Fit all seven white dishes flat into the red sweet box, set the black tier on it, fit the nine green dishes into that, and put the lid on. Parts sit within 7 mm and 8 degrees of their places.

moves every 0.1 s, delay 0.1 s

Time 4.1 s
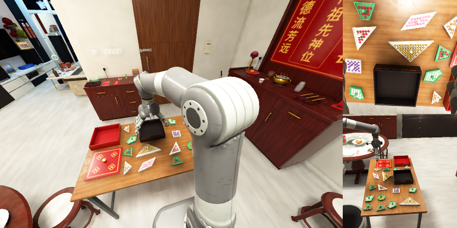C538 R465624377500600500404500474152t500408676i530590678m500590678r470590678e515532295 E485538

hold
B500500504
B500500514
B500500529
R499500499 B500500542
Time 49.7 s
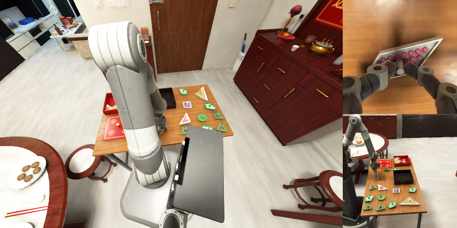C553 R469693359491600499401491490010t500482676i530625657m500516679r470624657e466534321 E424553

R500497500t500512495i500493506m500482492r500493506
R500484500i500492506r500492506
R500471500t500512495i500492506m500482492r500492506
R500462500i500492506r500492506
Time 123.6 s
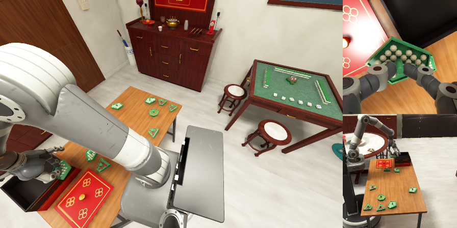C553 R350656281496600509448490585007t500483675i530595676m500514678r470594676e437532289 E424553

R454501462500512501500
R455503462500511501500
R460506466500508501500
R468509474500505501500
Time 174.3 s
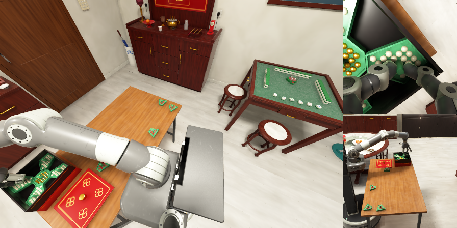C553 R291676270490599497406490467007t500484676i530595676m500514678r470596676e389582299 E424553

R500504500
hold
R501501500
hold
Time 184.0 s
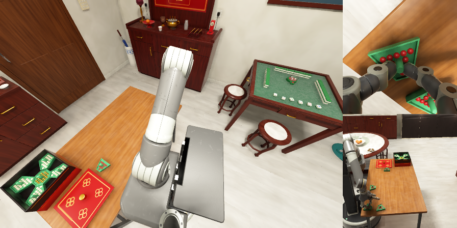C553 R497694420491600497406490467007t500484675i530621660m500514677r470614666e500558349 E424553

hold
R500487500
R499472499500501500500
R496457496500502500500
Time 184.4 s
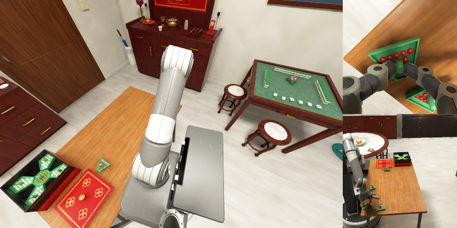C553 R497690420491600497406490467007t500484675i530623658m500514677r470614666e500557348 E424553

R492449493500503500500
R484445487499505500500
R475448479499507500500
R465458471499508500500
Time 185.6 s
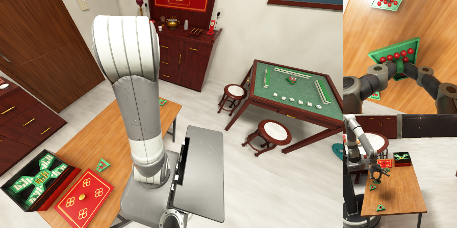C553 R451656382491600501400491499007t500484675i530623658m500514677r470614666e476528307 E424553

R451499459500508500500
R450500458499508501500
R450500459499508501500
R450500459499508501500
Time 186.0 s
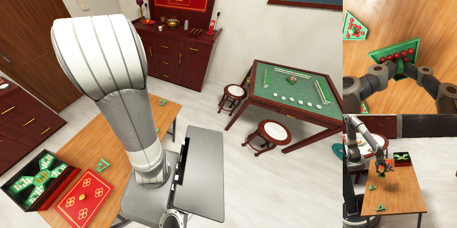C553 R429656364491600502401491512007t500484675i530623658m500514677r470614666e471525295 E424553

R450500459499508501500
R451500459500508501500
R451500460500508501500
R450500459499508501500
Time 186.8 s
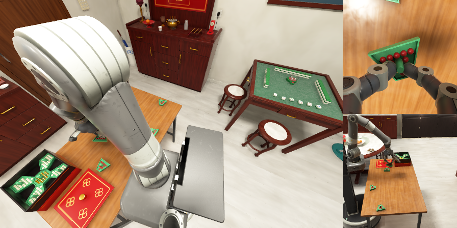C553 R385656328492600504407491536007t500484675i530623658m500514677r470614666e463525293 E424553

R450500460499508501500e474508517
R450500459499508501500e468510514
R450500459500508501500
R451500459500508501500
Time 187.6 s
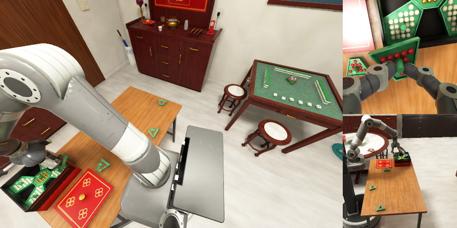C553 R341656292494600506420491559007t500484675i530623658m500514677r470614666e433537302 E424553

R451500459500508501500
R452502459500507501500e459528486
R453503461500507501500
R459506467500505502500
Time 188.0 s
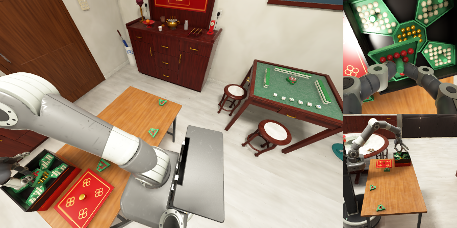C553 R320657273495600507428491568007t500484675i530623658m500514677r470614666e413548296 E424553

R467508473500502502500
R476511480500501501500
R484513488
R493509495
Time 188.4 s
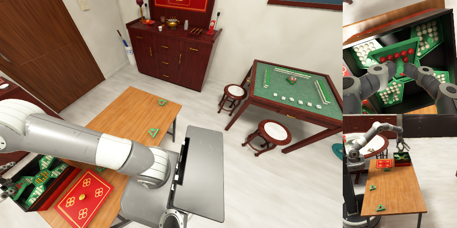C553 R307660263495600508431491571007t500484675i530623658m500514677r470614666e400560288 E424553

hold
hold
hold
R500504500499499501500
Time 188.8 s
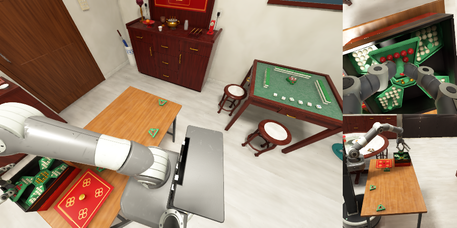C553 R305662262494600508431490571007t500484675i530623658m500514677r470614666e398562287 E424553

R500508499499497501500
R501510500
R500512500
R499512499
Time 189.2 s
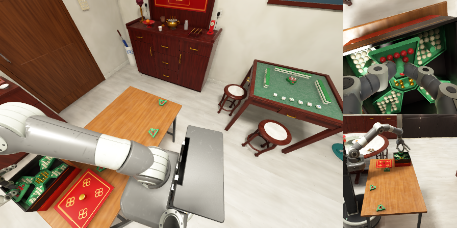C553 R305666262493600507429490570007t500484675i530623658m500514677r470614666e398563288 E424553

R499512498
R499511498
R500511499
R500510500
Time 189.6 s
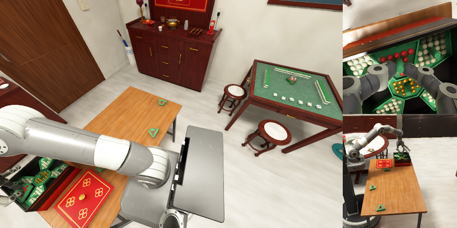C553 R305671261493600506429490570007t500484675i530623658m500514677r470614666e396565287 E424553

R500510500
R500509500
R500509500
R501507500
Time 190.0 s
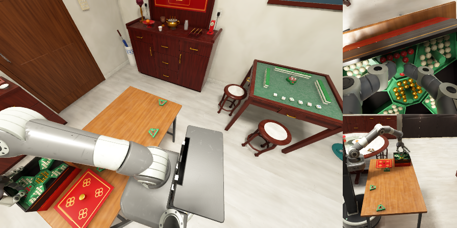C553 R305676261493600507429490570007t500484675i530623658m500514677r470614666e395567287 E424553

R501505500
R500503501
R500502501
hold
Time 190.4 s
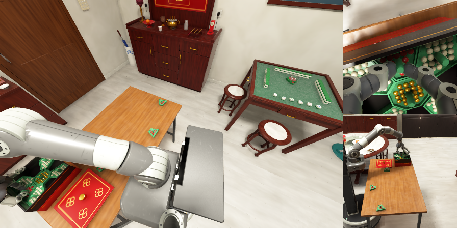C553 R305678261493600506429490570007t500484675i530623658m500514677r470614666e394568287 E424553

hold
Rt500505498m500491497r500501499
Rt500501500m500499500r500501500
R500502500t500498500m500501500
Rt500497500m500503500r500501500
Rt500496500m500503500
Rt500496500m500504500
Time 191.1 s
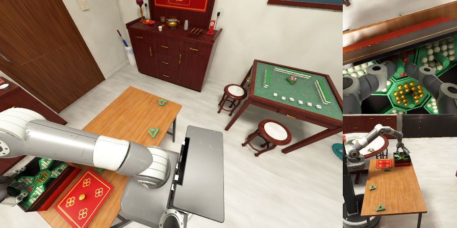C553 R305678261493600506429490570011t500482675i530623658m500516678r470615665e394568287 E424553

Rt500496500
Rt500496500
Rt500496501
hold
R500494500t500497501
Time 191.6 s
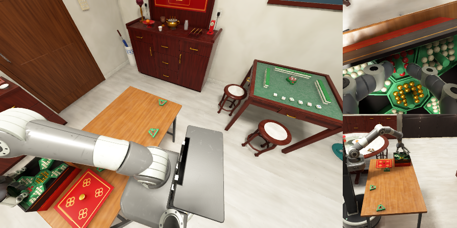C553 R305678261493600506429490570018t500479675i530623658m500520678r470613667e394568287 E424553

R500482500t500497501e504494503
R500472500t500499500r500505496
R501467501i500501499m500501500r500506495
R500473500t500501500
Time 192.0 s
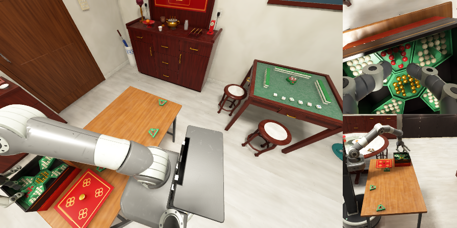C553 R305670261493600506429490570020t500476676i530623658m500520678r470614666e396566288 E424553

Rr500505496
R499498500i500501500r500505496
Rr500505496
Rr500505496
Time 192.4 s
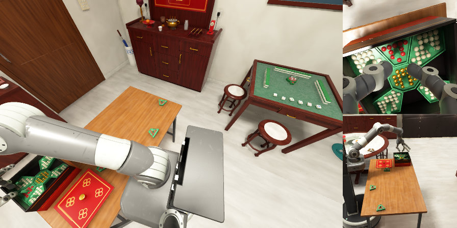C553 R305664261493600506429490570020t500477676i530625656m500521678r470619662e398563288 E424553

R507500502r500505495
R516501507
R527500513r500504496
R537499518r500503497
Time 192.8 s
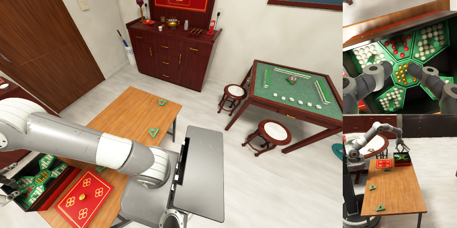C553 R310665263493600507429490570020t500477676i530625657m500521678r470620661e400560289 E424553

R545499521r500503497
R551499523
R553499524r500503497e538472514
R554500525500501499500r500503497
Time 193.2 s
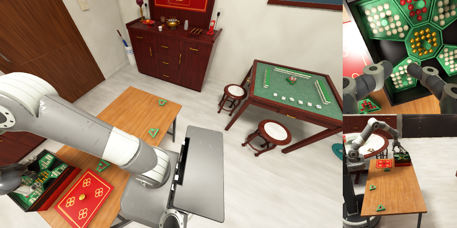C553 R330664272492599507429490569020t500477676i530625657m500521678r470618663e414547295 E424553

R554500525r500503497
R554500524r500503497
R553501524r500505496
R553503525
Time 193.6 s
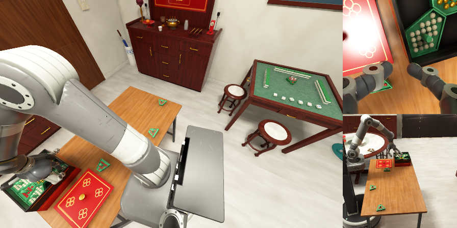C553 R354664283492599507429490570020t500477676i530625657m500521678r470616665e433536297 E424553

R551507524r500505496
R548513522r500505496
R540519518r500504496
R530524514
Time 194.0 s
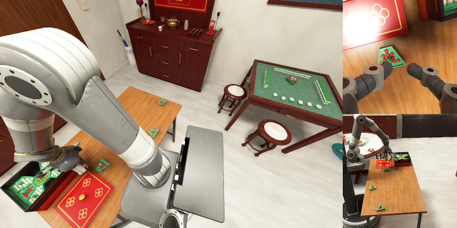C553 R376669293492599507429490570020t500477676i530625657m500521678r470621660e448529294 E424553

R519525509r500504496
R510523505
R504516501
Re494503506
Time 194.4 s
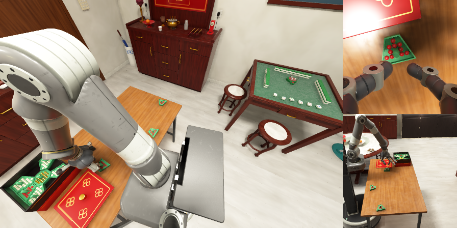C553 R383679297493600506429491570020t500477676i530625657m500521678r470621660e446530296 E424553

hold
R500499501
hold
R500505500
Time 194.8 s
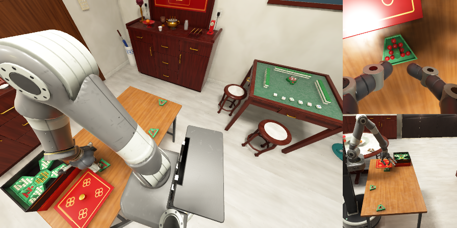C553 R383680297493600506429490570020t500477676i530625657m500521678r470621660e445531298 E424553

R500514500
R500522500r500505496
R500525500
R500523500r500503497
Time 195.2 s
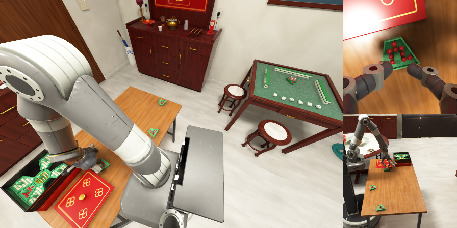C553 R383687297493600506429491570020t500477676i530625657m500521678r470623658e440533300 E424553

R500517500
R501510500
R501504500
hold
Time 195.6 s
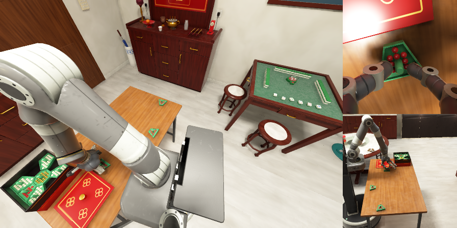C553 R383694297493600506429491570020t500477676i530625657m500521678r470625657e432537300 E424553

hold
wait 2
Rt500505500m500495500
hold
Rm500495500
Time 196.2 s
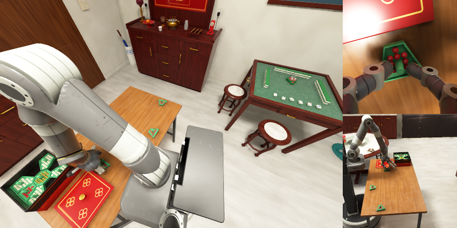C553 R383694297493600507429490570016t500479676i530625657m500519678r470625656e432537300 E424553

Rt500505500m500495500
Rm500495500
Rt500502499m500496498r500499501
Rt500506497i500497502m500490495r500495505
Rt500510495i500493506m500483492r500493506
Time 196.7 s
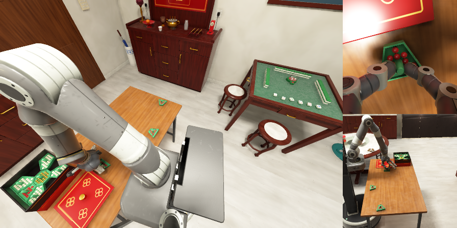C553 R383694297493600507429490570009t500482676i530625657m500515678r470625657e432537300 E424553

Rt500511495i500492506m500483492r500493506
Ri500492506m500483493r500492506
Ri500492506r500492506
Ri500492505r500492506
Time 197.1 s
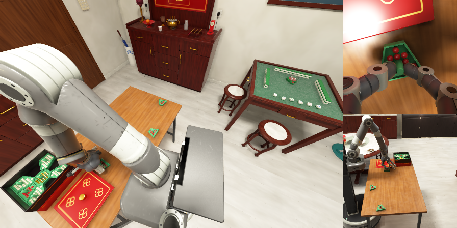C553 R383694297493600507429490570007t500483675i530615664m500514677r470616664e432537300 E424553

Ri500492505r500492505
Ri500507495r500507495
Ri500507495r500507495
Ri500507495
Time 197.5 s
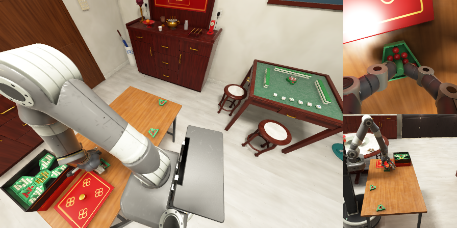C553 R383694297493600507429490570007t500483675i530613666m500514677r470613666e432537300 E424553

Ri500507494r500504497
Ri500507494r500504496
Ri500506495r500504497
Rr500503498
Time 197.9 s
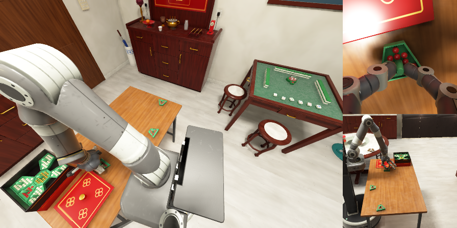C553 R383694297493600507429490570007t500483675i530620660m500514677r470619662e432537300 E424553

hold
hold
hold
R500487501
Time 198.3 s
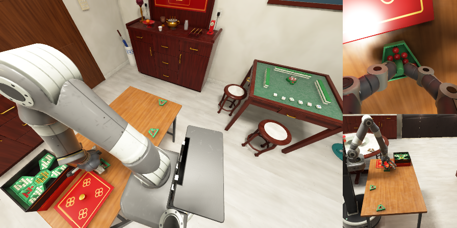C553 R383694297493600507429490570007t500483675i530623658m500514677r470622660e432537300 E424553

R499472501
R496458500
R490450499500499500500
R479446499500498499500
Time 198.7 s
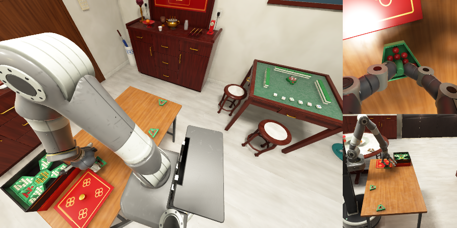C553 R382680297492599507429490570007t500483675i530623658m500514677r470622659e442532299 E424553

R469448498
R455458498499498499500
R445470498e477510516
R439484498500498500500e463517522
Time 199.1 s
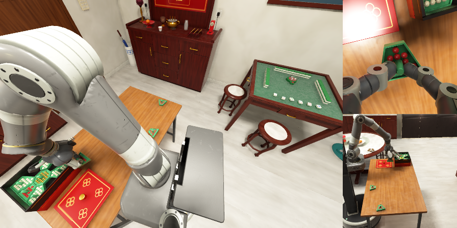C553 R366659296493600506427490568007t500483675i530623658m500514677r470622659e449528295 E424553

R436493498e455523520
R437499497500498500500
R439503497
R447506498
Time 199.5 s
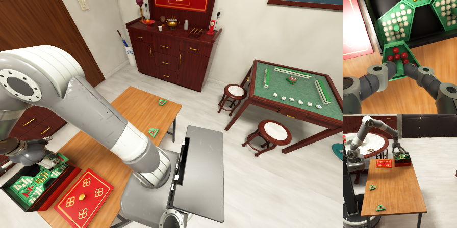C553 R339657295494600506426491566007t500483675i530623658m500514677r470622659e431538303 E424553

R457508498501499501500
R469511499
R481513500500499502500
R491509500
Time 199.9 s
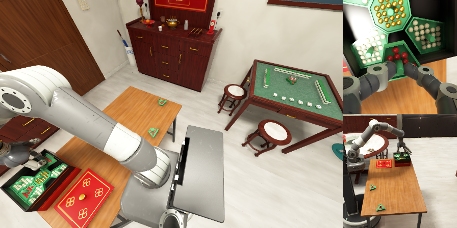C553 R322661294494600506425491565007t500483675i530623658m500514677r470622659e415549305 E424553

hold
hold
hold
R500504501500499500500
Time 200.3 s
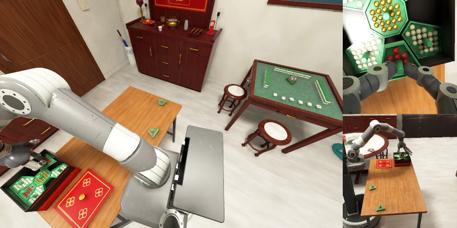C553 R320662294493600506425490565007t500483675i530623658m500514677r470622659e413551305 E424553

R500508500500498500500
R500511500500498500500
R500511500
R500512501
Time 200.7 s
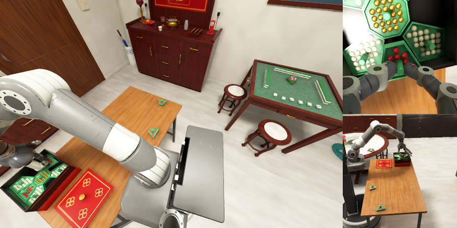C553 R320666294493600506423491563007t500483675i530623658m500514677r470622659e412552306 E424553

R501512502
R501512502e496506506
R500511501
R500511500
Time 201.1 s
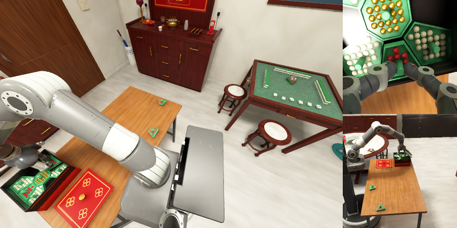C553 R320672295493600506423491563007t500483675i530623658m500514677r470622659e411554307 E424553

R501510499
R501509499
R500508500
R500507500
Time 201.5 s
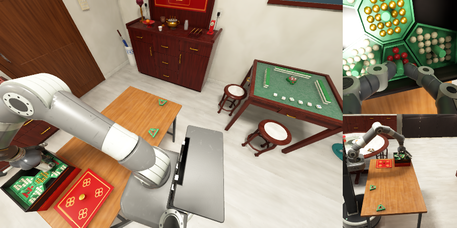C553 R320676295493600506423491563007t500483675i530623658m500514677r470622659e409556307 E424553

R500505500
R500503500
hold
R500501500
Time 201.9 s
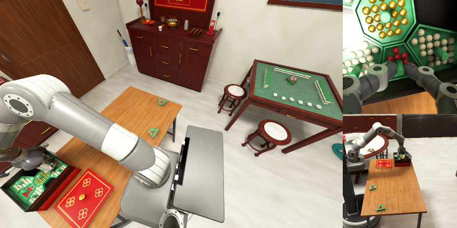C553 R320678295492600506423490563007t500484675i530623658m500514677r470622659e408557308 E424553

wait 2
Rt500505498m500491497r500502498
Rt500499500m500499500r500499500
Rt500498500m500501500r500500501
Rt500497500m500503500
Rt500497500m500504500
Rt500497500
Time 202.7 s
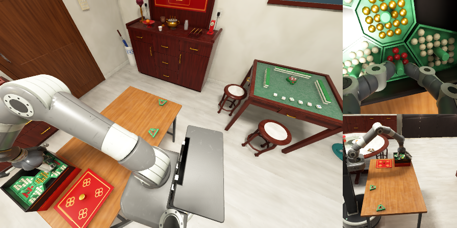C553 R320678295492600506423490563011t500481675i530623658m500516678r470622659e408557308 E424553

Rt500497500
Rt500497500
R500494500
R500483500t500497501
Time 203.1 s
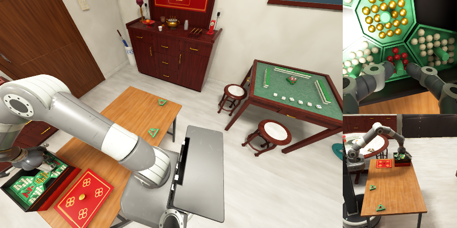C553 R320678295492600506423490563016t500479675i530623658m500519678r470622659e408557308 E424553

R500472501t500499501m500501500r500501499
R500467501i500501499r500502498
R500474500i500502499m500501500
R500488499m500501500r500502498
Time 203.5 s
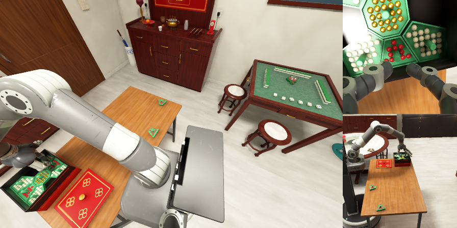C553 R320666295492599506423490563019t500477676i530623658m500520678r470623658e412553306 E424553

hold
Rt500499500
hold
R506500505
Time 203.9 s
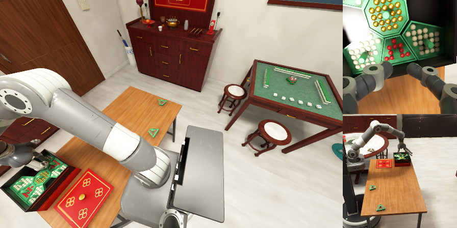C553 R320665295492600506423490563020t500477676i530625657m500521678r470624657e413552306 E424553

R515500513
R525499523
R534499532e526485515
R540500538500499499500
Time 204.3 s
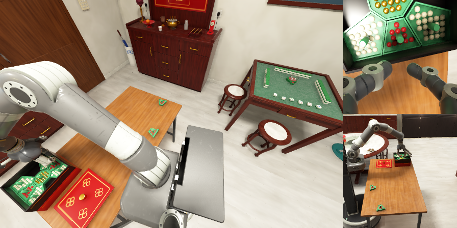C553 R327665300492600506423490563021t500477676i530625657m500521678r470624657e418548308 E424553

R545500542
R546500542500499500500
R547500543500498500500
R547500543
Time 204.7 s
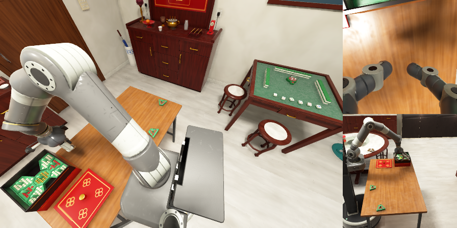C553 R348665320492599506422490562021t500476676i530625657m500521678r470624657e433540313 E424553

R547500543500499499500
R546500543500499499500e531492506
R546500543500499499500e530493507
R547500544500499499500
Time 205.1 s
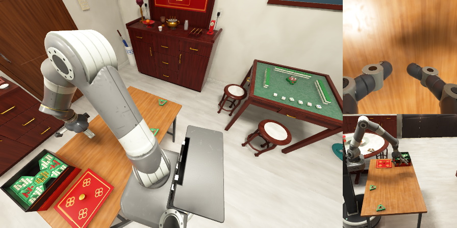C553 R369664339492599506421490560021t500476676i530625657m500521678r470624657e448535315 E424553

R547500543
R547500543500499499500
R546500543
R546500543500499500500
